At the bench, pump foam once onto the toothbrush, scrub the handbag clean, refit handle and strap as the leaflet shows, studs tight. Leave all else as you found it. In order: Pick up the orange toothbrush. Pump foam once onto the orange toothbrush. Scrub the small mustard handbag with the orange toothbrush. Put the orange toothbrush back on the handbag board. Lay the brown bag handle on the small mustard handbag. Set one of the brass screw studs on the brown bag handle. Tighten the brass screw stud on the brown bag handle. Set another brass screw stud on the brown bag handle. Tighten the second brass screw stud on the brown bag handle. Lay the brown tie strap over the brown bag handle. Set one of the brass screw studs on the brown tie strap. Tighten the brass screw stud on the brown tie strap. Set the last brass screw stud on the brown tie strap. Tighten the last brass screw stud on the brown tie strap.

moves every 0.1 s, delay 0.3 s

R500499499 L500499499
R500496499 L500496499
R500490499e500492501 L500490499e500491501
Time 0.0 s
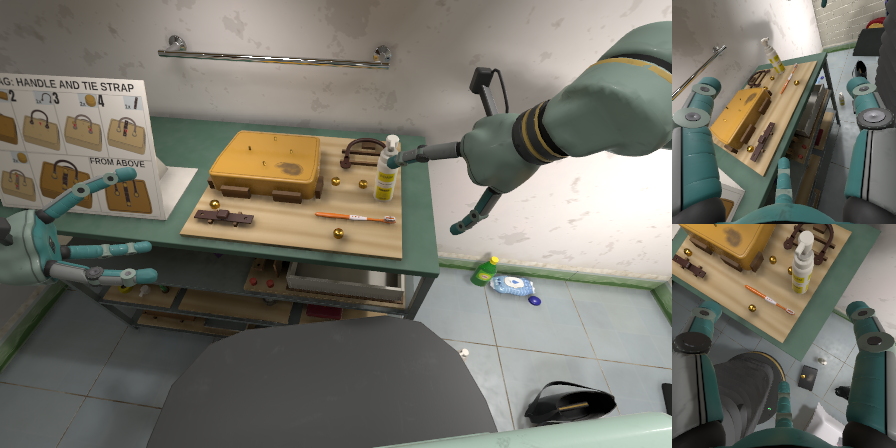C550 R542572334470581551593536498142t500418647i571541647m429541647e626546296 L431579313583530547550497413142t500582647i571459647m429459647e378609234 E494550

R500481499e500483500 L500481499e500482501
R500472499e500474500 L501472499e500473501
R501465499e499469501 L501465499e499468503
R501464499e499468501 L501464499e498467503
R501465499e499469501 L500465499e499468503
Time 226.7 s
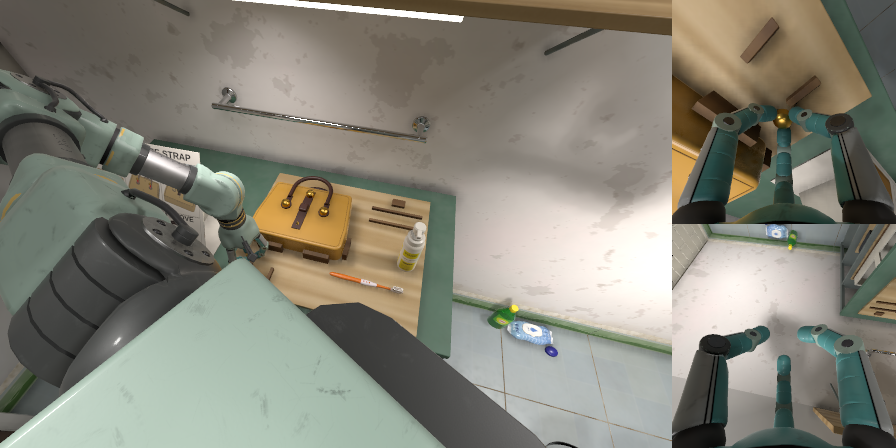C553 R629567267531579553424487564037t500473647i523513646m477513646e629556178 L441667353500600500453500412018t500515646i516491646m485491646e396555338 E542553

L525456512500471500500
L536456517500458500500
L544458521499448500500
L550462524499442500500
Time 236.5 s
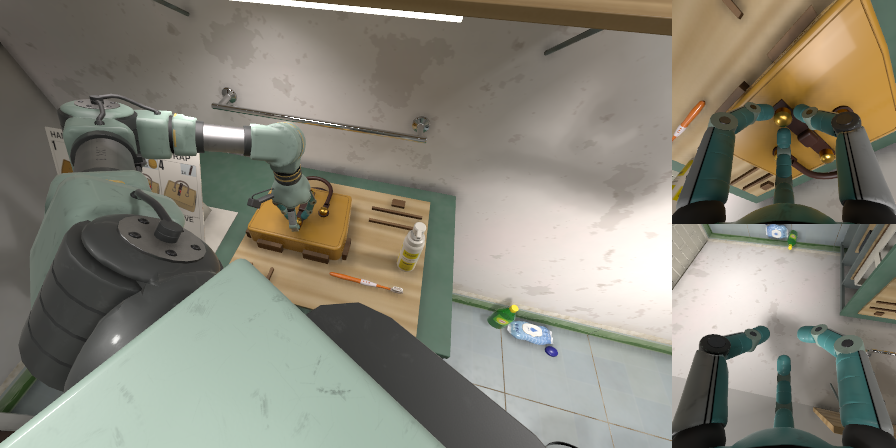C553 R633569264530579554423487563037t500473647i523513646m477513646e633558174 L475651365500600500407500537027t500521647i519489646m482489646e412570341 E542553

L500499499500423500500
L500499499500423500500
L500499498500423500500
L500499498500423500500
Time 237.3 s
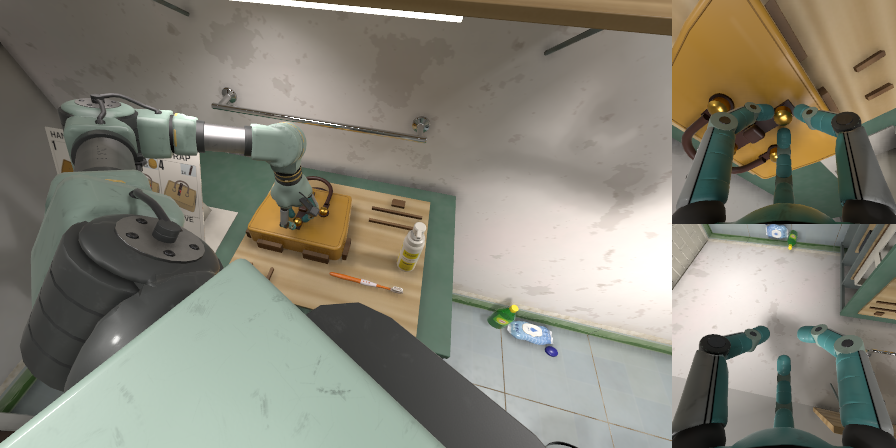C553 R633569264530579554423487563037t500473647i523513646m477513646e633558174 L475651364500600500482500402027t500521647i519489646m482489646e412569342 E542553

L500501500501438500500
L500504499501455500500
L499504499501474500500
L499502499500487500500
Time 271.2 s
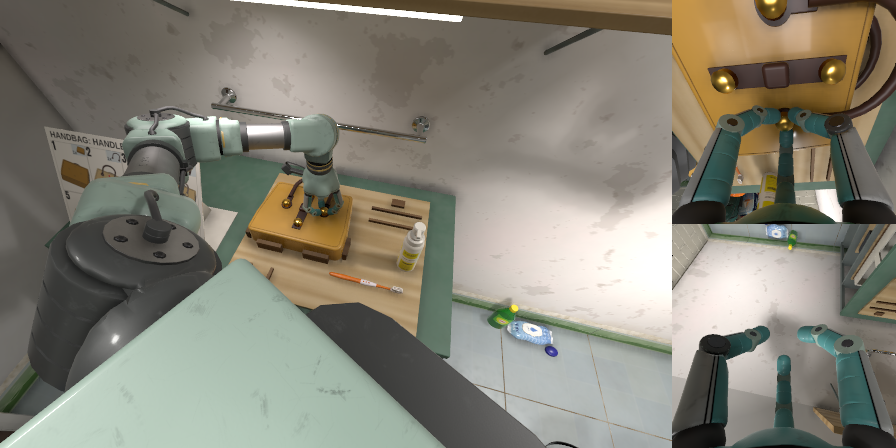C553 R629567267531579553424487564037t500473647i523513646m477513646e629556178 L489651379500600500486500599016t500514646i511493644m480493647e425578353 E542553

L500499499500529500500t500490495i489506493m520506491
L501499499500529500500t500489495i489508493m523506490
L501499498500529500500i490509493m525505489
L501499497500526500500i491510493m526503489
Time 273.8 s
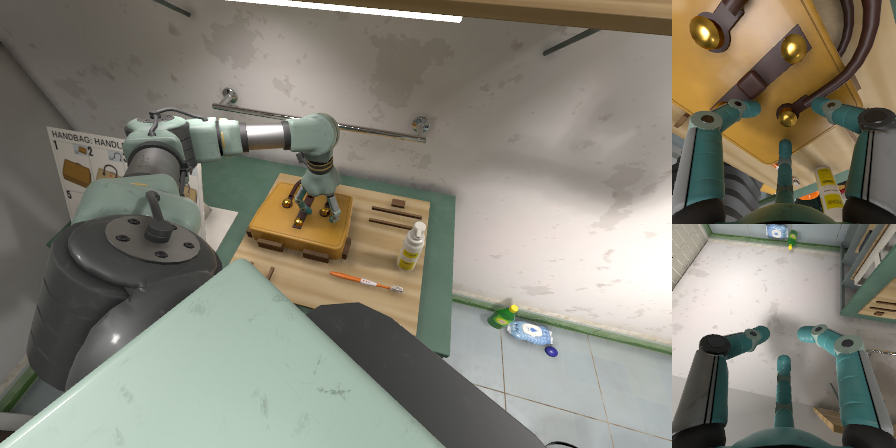C553 R633569264530579554423487563037t500473647i523513646m477513646e633558176 L492651375500600501542499591074t500554644i531477645m463480646e428580349 E542553

L495496501t500482503i512500502
L495486501t500484502i513501502
L495471502t500488500i513501501
L497456502501499500500t500492500i512503501
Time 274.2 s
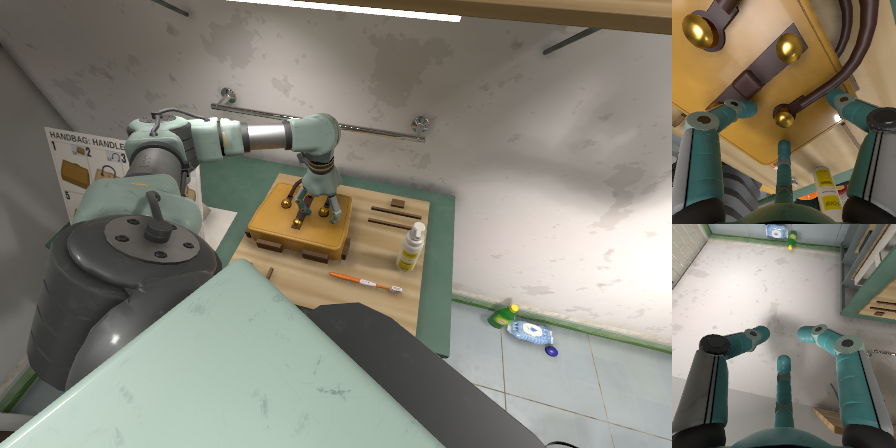C553 R629568267531579553424487564037t500473647i523513646m477513646e628556178 L490651379500600500543500590077t500556646i532475646m463479647e425579354 E542553

L504445499502495497500t500498500i507504500
L513442494505485492500t500501500i496502500
L523444490507476486500i492501499
L529449487508469482500
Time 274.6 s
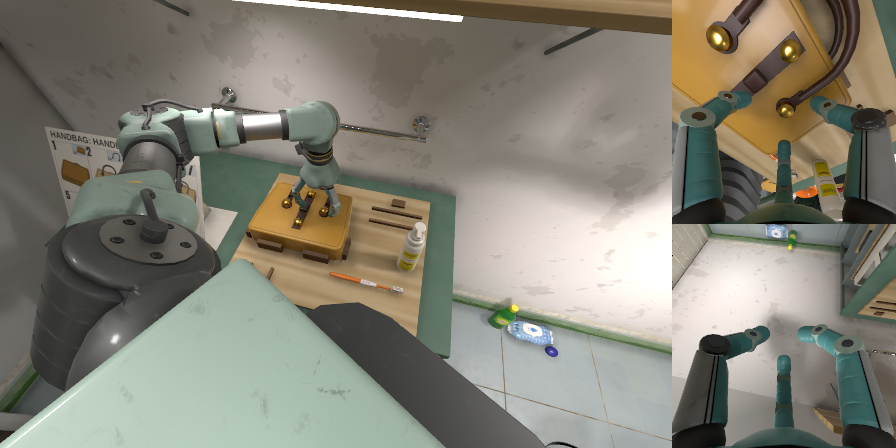C553 R629567267531579553424487564037t500473647i523513646m477513646e628556178 L489640380500600501542499591074t500541647i546478647m463479647e423574354 E542553

L532453486508467479500
L533456485506466477500i498500500
L533457486505466475500
L533458486503466474500
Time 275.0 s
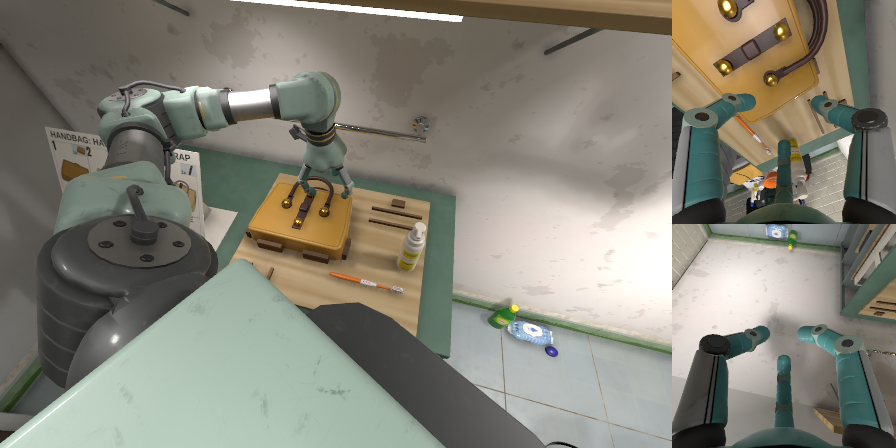C553 R629567267531579553424487564037t500473647i523513646m477513646e628556178 L496625377513599510518488598071t500543647i539478647m463479647e421569354 E542553

L533458486501468473500
L533459486500470473500
L530463487498473474500
L525469489498478478500
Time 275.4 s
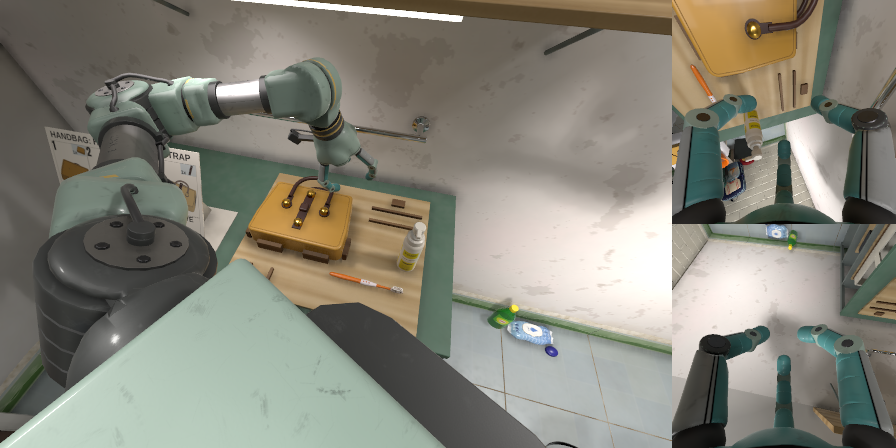C553 R629567267531579553424487564037t500473647i523513646m477513646e629556178 L509610373534591525473484595070t500543647i537478647m463479647e419565354 E542553

L517477492498484484500
L510486495499491490500
L504493497
hold
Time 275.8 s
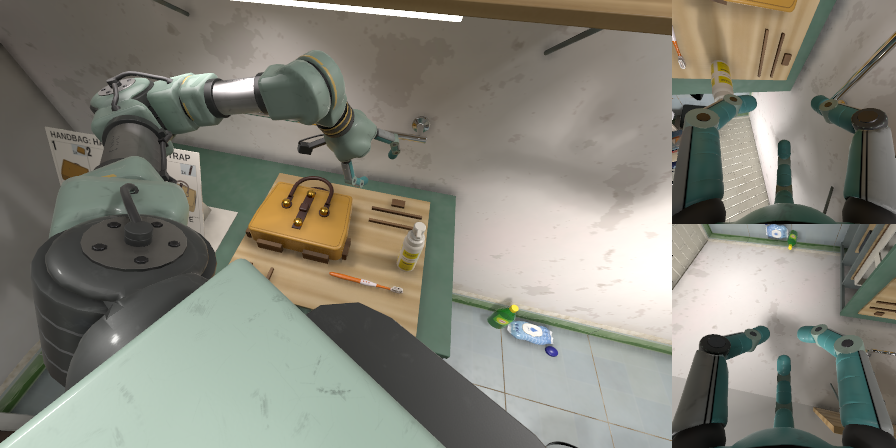C553 R629568267531579553424487564037t500473647i523513646m477513646e628556178 L518600370548581535446496584070t500543647i537478647m463479647e421565355 E542553

hold
hold
hold
hold
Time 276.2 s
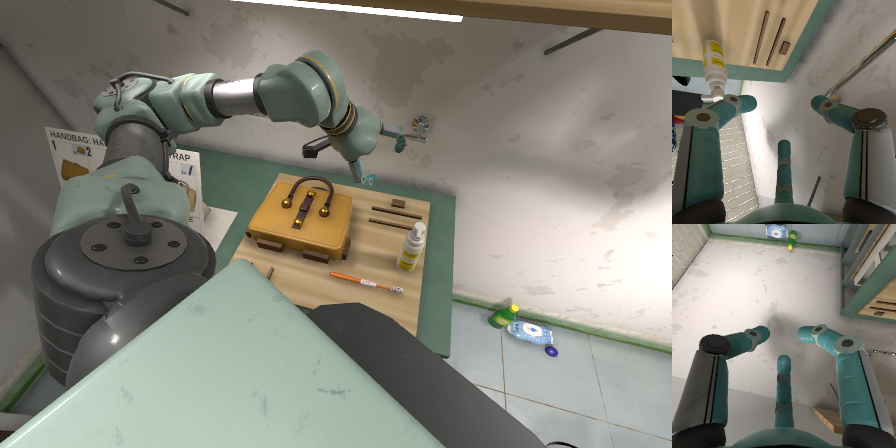C553 R629568267531579553424487564037t500473647i523513646m477513646e628556178 L519598369550579536443499582070t500543647i537478647m463479647e421566355 E542553

hold
L498500499
hold
hold
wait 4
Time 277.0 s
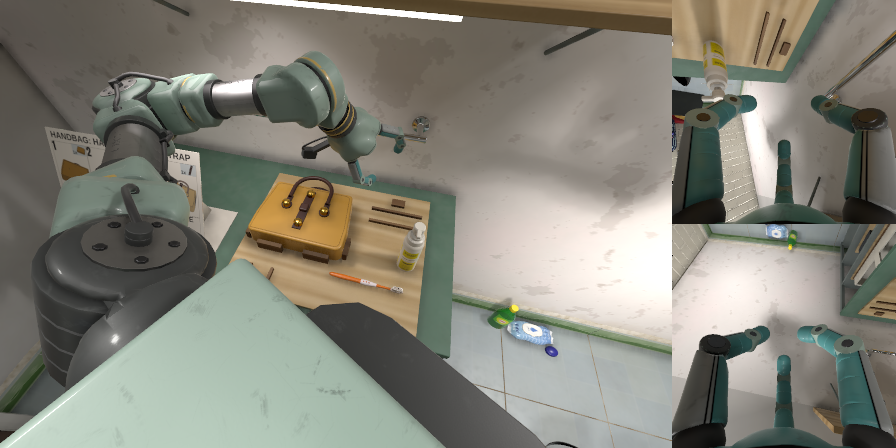C553 R629568267531579553424487564037t500473647i523513646m477513646e629556178 L519598369550579536443499582070t500543647i537478647m463479647e421566355 E542553

hold
hold
hold
hold
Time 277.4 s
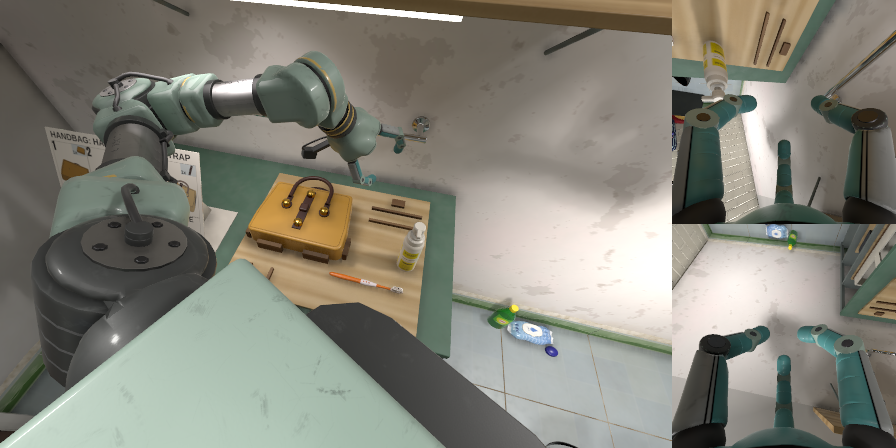C553 R629568267531579553424487564037t500473647i523513646m477513646e628556178 L519598369550579536443499582070t500543647i537478647m463479647e421566355 E542553

hold
hold
hold
hold
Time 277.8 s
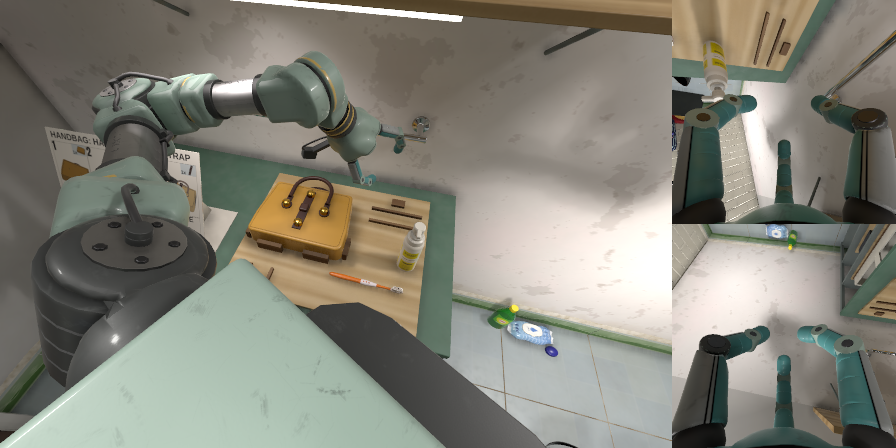C553 R629568267531579553424487564037t500473647i523513646m477513646e628556178 L519598369550579536443499582070t500543647i537478647m463479647e421566355 E542553

done
